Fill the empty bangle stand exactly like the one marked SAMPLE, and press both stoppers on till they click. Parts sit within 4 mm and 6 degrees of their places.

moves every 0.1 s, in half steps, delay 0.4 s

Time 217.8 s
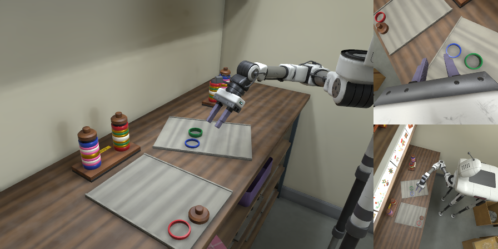C527 R525614468447577464443500582040e633584536

R480516392498482501500
R480516392500482500500
R480516392500482500500
R478518393500482500500
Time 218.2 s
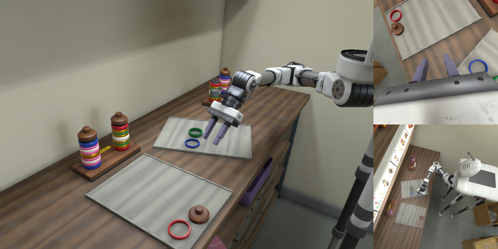C527 R521618444453577457433500574040e612585534

R480516392500482500500
R480516392501482502500
R481516394499484503500
R480516396498484501500
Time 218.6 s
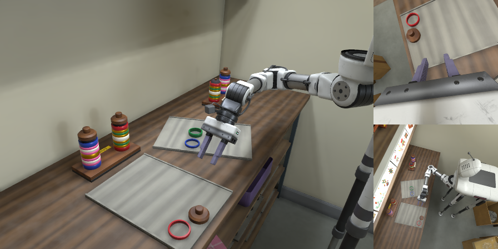C527 R517621424458577451424500565040e595587528

R482514408500484500500
R486510430500488500500
R492506456500494500500
R497502482
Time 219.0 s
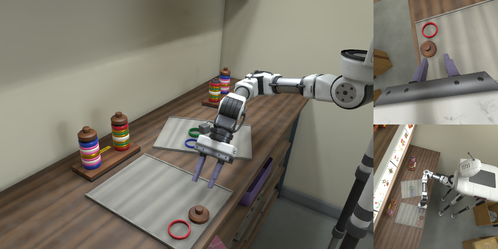C527 R513625401465577446417500555040e575589515

hold
hold
hold
R500518500
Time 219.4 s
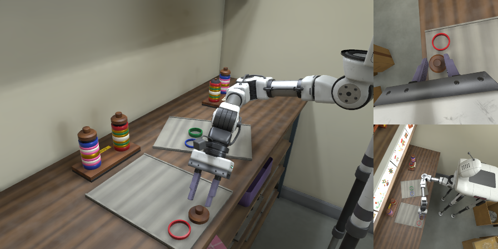C527 R510627387469577444413500549040e563589504

R500536500
R500538500498498501500
R500528500
R501516502500500500500
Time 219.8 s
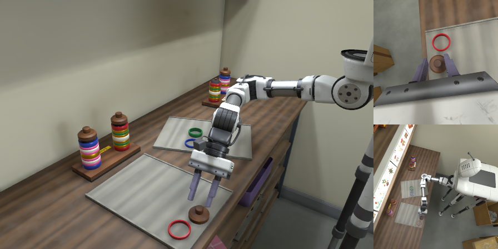C527 R510627387469577444413500549040e563589504

hold
hold
R500500500500500500472
hold
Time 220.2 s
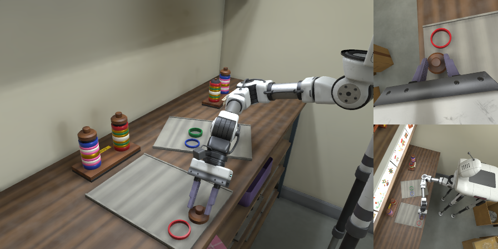C527 R510634387469576443412500548040e564593504

hold
hold
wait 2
R500496500
R498474501
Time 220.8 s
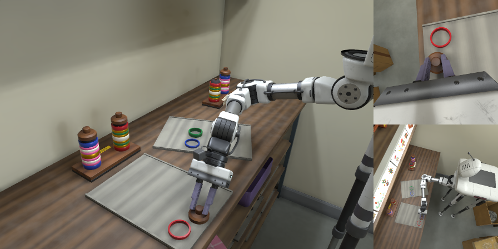C527 R510635387469576443412500548022e565594504

R498448507500502500500
R505436535500508500500
R509436567500514500500
R512450592500516500500
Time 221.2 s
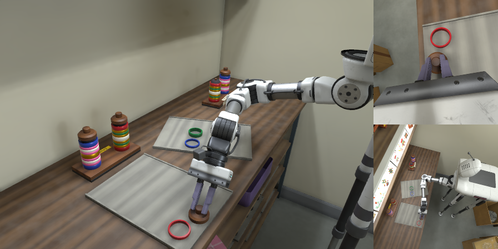C527 R510634387469576443412500548022e565594504

R514466604500518500500
R514474608500522500500
R514478608502522499500
R513478608502522499500
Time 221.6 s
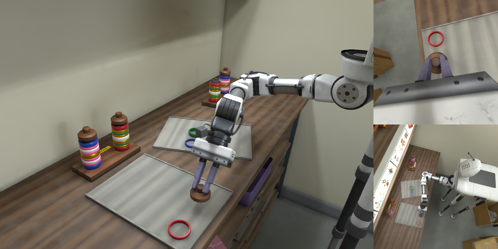C527 R511621397465576446416500554022e568588509

R514478610500522500500
R514478610499520498500e595500541
R512478611499520498500
R513478608500522500500
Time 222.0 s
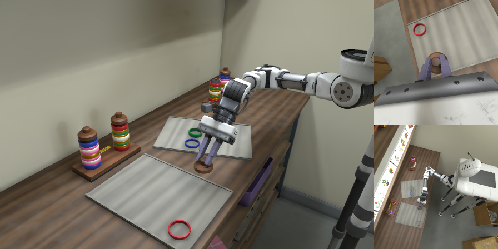C527 R515614423456576453427499568022e589584526

R514480610500522500500
R514478610500522500500
R514478610502522499500
R514478610502522499500
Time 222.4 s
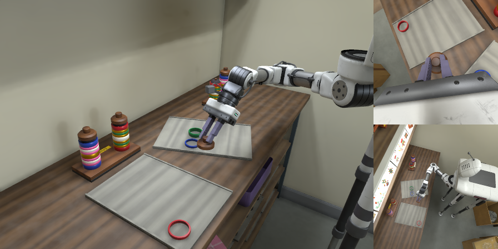C527 R518610447449576460439500579022e610584534

R514478610500522500500
R514478610500520500500
R514478610500520500500
R514478610500522500500
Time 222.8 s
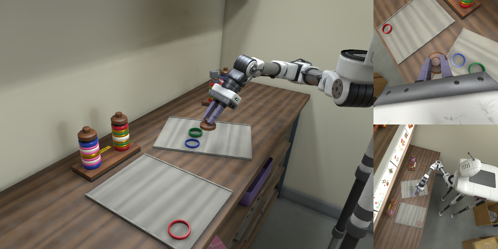C527 R521605471443577469452500588022e629582536

R514480610500522500500
R517482611502522499500
R517482611502522499500
R515486612500522500500
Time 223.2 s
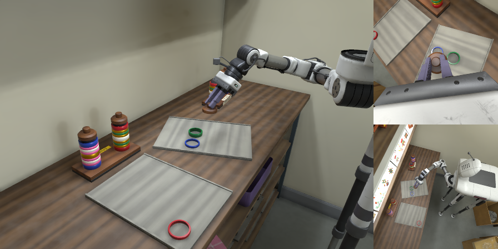C527 R524601492440576477465500594022e640581536

R515490612500522500500
R518494613500522500500
R518498613500522500500
R518502613502522499500
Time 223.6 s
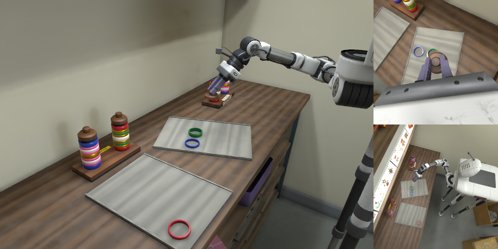C527 R528596519437576488482500598022e651579534

R518504613502522499500e506502498
R516504609500522500500
R516504603500522500500
R512504581502518499500
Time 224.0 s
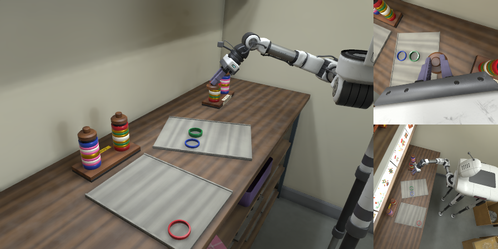C527 R531596544436577499498500600022e655578533

R508504555502512499500
R504502526
hold
hold
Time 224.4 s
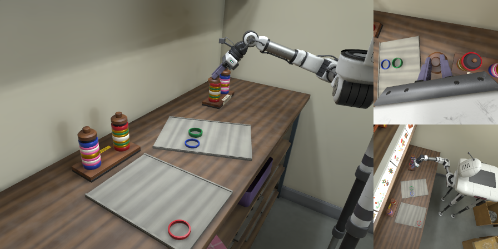C527 R535596565436577508513500599022e655578534

hold
R505500519
R510500543
R513500561
R515500567
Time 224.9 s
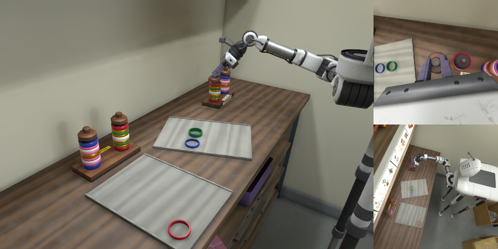C527 R535597568437577510515500599022e654578534

R515504561
R510508548
R506514528
R502516512
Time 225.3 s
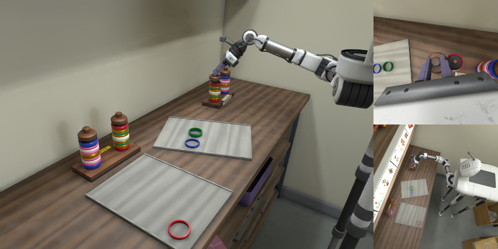C527 R537597578437577510515500599022e652577534

R501516502
R500514500
R500516500
R500518500
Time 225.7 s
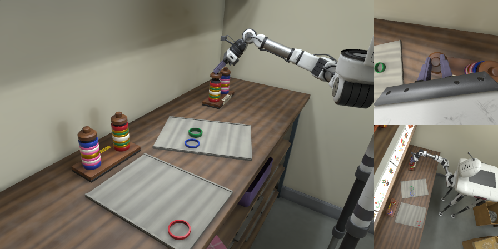C527 R539598587437577510515500599022e651578535

R500518500
R500520500
R500526500
R500530500
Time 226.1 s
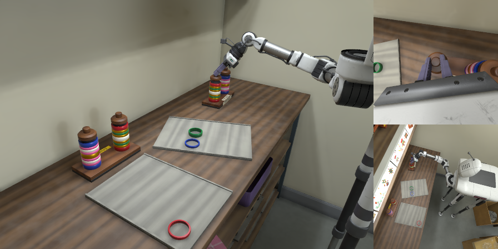C527 R539602587437577510515500599022e651580534

R500532500
R498528501
R498518501
R498508501
